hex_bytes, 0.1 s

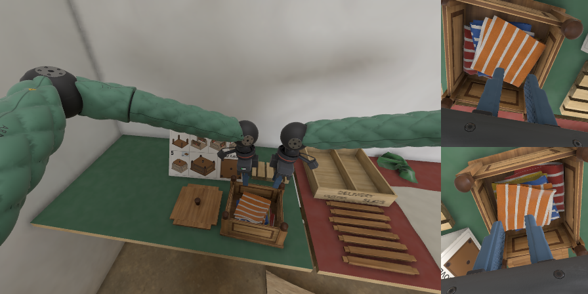R 207 523 477, -11 99 2, -22 0 -98, 26. L 98 534 501, 10 99 -3, 22 0 98, 26. Camera 733, 0 60 80, 100 0 0

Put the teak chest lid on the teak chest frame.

8278077FA800800800C388547F37F77F68127F3B98
